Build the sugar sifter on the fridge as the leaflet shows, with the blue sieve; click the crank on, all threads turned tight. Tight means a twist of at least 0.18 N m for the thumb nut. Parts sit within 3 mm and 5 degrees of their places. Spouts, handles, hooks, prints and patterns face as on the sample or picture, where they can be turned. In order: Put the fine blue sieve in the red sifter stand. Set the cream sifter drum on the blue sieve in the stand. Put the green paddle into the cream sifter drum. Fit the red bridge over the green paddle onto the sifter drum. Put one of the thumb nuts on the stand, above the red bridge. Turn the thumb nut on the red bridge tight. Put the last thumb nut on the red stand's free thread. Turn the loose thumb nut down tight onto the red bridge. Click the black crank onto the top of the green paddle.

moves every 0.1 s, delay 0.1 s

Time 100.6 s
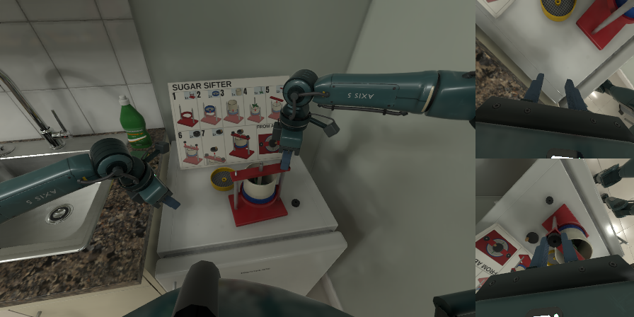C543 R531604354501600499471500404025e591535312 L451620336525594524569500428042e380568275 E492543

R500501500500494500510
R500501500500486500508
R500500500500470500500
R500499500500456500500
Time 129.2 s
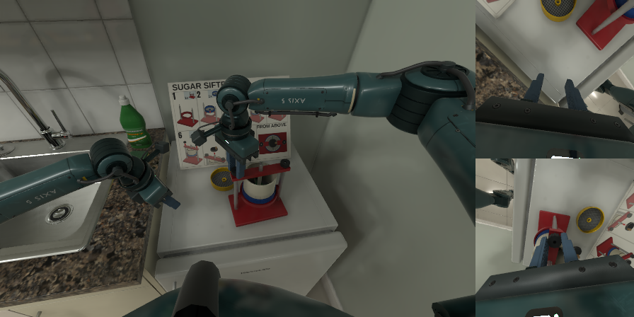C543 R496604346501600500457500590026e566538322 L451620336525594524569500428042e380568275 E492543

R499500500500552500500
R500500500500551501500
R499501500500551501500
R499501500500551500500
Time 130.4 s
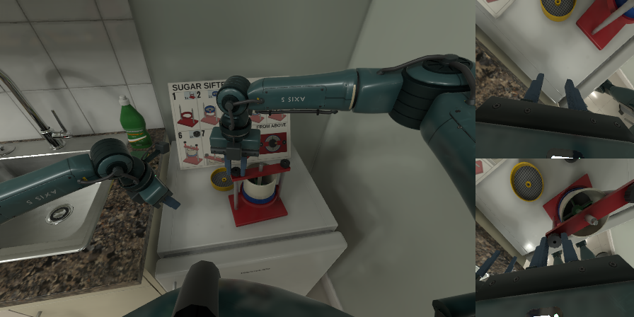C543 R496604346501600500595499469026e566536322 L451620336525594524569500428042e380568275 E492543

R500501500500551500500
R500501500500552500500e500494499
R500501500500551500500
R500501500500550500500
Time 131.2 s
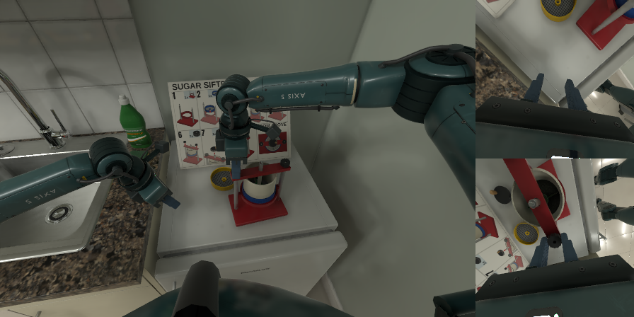C543 R496603346500600500500500400026e565533321 L451620336525594524569500428042e380568275 E492543

hold
hold
R500501500500494500510
R500501500500486500508
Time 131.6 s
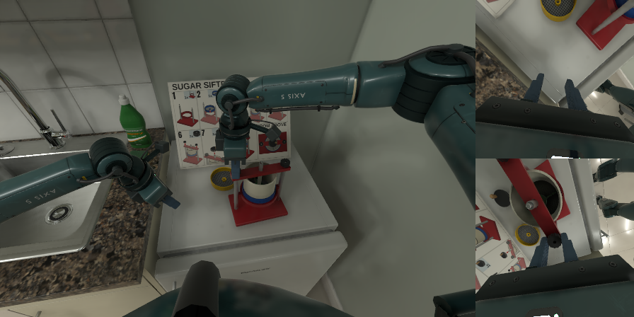C543 R496603346501600500499500400027e565533321 L451620336525594524569500428042e380568275 E492543

R500500500500471500500
R500499500500456500500
R500499500500450500500
R500500500500449500500
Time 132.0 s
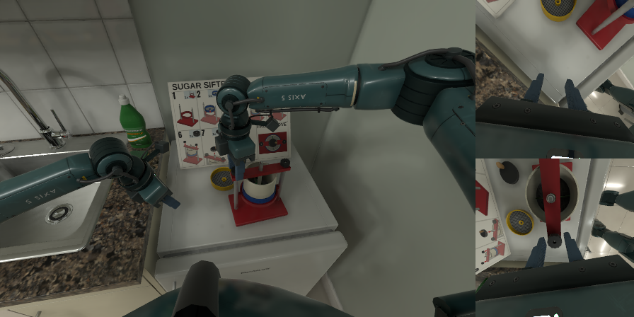C543 R496604346500600500548500412036e566534321 L451620336525594524569500428042e380568275 E492543

R500500500500448500500
R500500500500449500500
R500500501500449500500e500499500
R500500501500449500500
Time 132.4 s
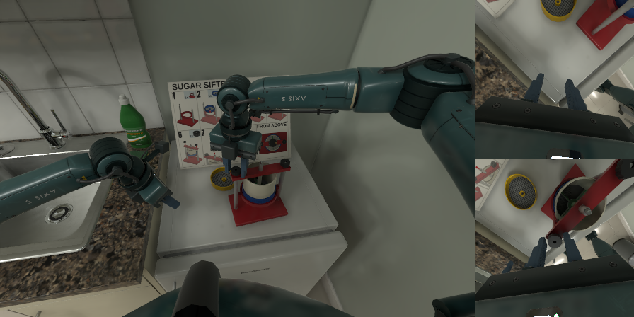C543 R496604346500600500596500471034e566536322 L451620336525594524569500428042e380568275 E492543

R500499500500448500500
R500500500501448500500
R500500500501448500500
R500500500500449499500
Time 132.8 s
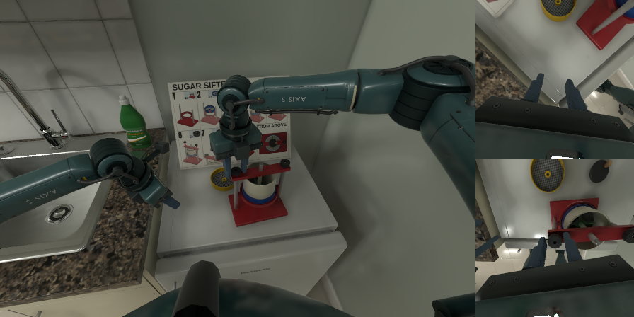C543 R496604346500600500583500555034e566537322 L451620336525594523569500428042e380568275 E492543

R500500500500449499500
R500500500500449500500
R500500500500448500500
R500500500500449500500e499497500
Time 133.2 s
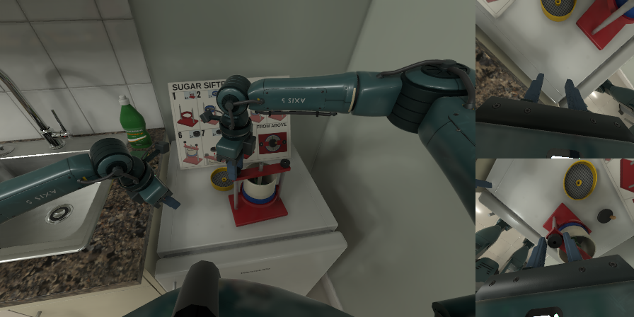C543 R496604346500600500530500595034e566538322 L451620336525594524569500428042e380568275 E492543

R500500500500449500500
R500499500500449500500
R500500500500448500500
R500500500500449500500
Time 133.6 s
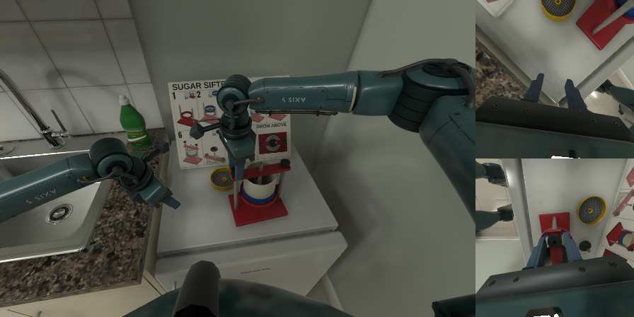C543 R496603346500600500445500584034e567538322 L451620336525594524569500428042e380568275 E492543

R500500500500449499500
R500500500500448499500
R500500500500448500500
R500500500500449500500
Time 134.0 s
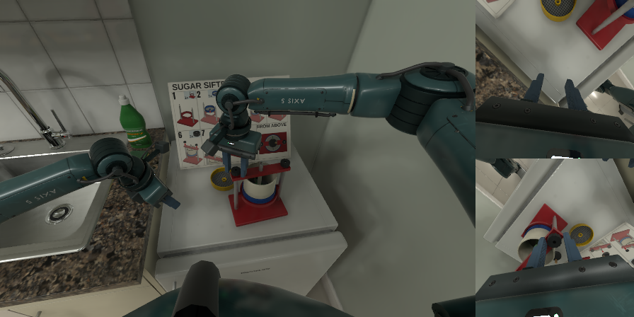C543 R496603346500600500402500521034e567539322 L451620336525594524569500428042e380568275 E492543

R500500500500449500500
R500500500500449500500e500499500
R500500500500449500500
R500500500500450500500
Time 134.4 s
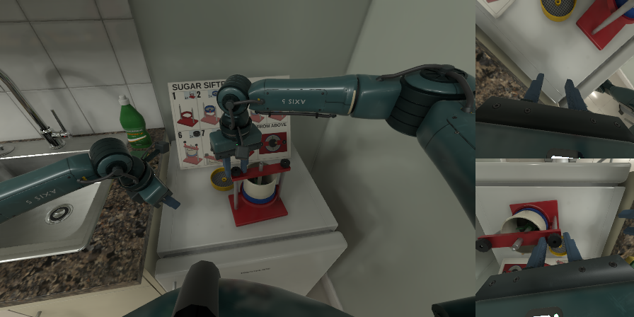C543 R496604346500600500411500455034e567540322 L451620336525594524569500428042e380568275 E492543

R500500500500457499500
R500500500501467499500
R500500500500482500500
R500500500500494500500
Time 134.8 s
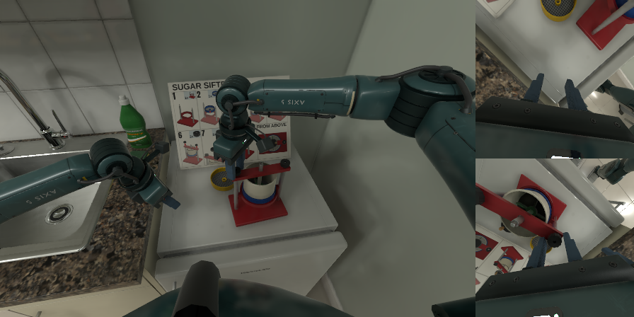C543 R496604346500600500451500413034e567540322 L451620336525594524569500428042e380568275 E492543

hold
hold
hold
R500500500500506500488
R500500500500514500500
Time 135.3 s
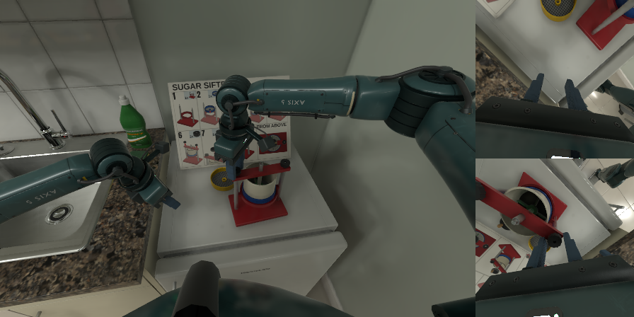C543 R496604346501600500452501413034e567540322 L451620336525594524569500428042e380568275 E492543

R500500500500529501500
R500500500500544501500e500497500
R500500500500550500500
R500500500500551500500
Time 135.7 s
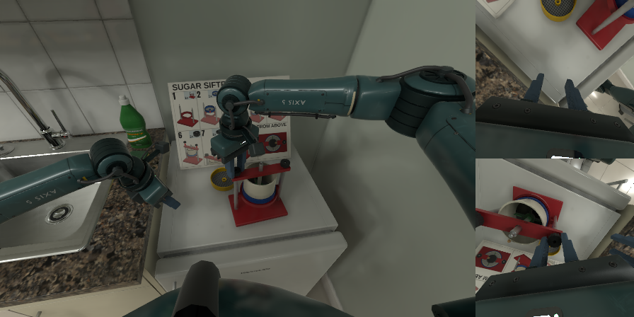C543 R496604346500600500415501448026e567539322 L451620336525594524569500428042e380568275 E492543

R500500500500551501500
R500500500500551501500
R500500500500552501500
R500500500500552501500e499495500
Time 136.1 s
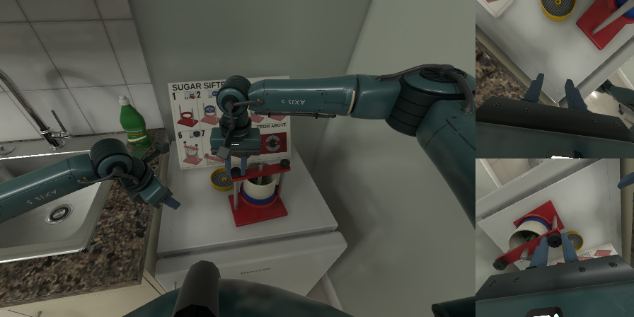C543 R496604346501600500403501523026e567540322 L451620336525594523569500428042e380568275 E492543

R500500500500551501500
R499500500500551500500
R499500500500551500500
R499500500500551501500
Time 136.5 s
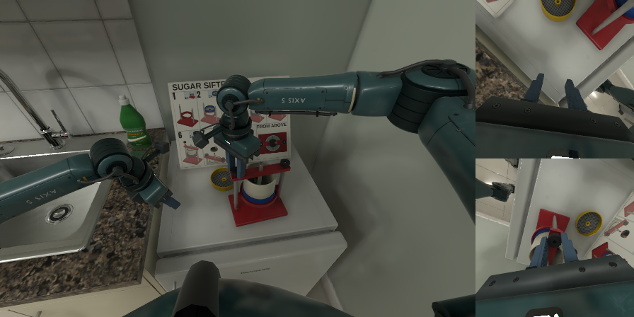C543 R496604346501600500447501585026e566538322 L451620336525594524569500428042e380568275 E492543

R499500500500552501500
R499500500500552501500
R499500500500551500500
R499500500500551500500
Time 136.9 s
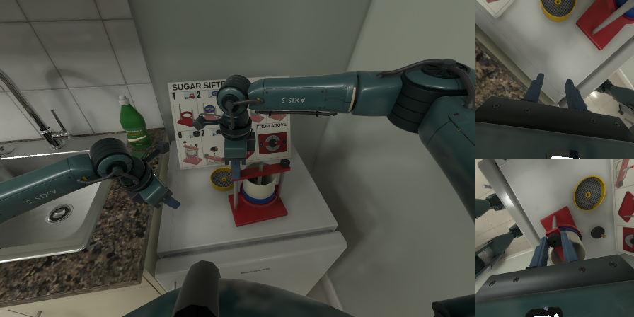C543 R496604346500600500522500598026e566538322 L451620336525594524569500428042e380568275 E492543

R499500500501552500500
R499500501501552501500
R499500501500551501500e499496500
R499500501500551500500
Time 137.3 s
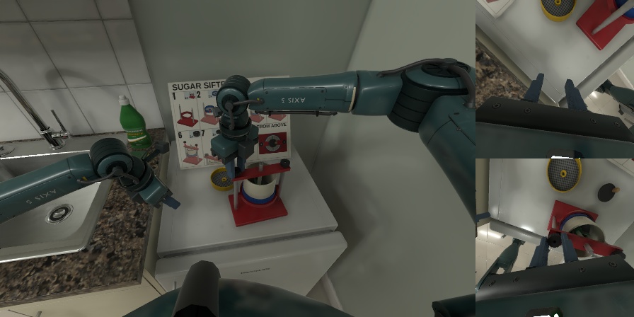C543 R496604346500600500579500562026e566537322 L451620336525594524569500428042e380568275 E492543

R499500501500551500500
R500500501500552500500
R500500501500552500500
R500500501501551500500
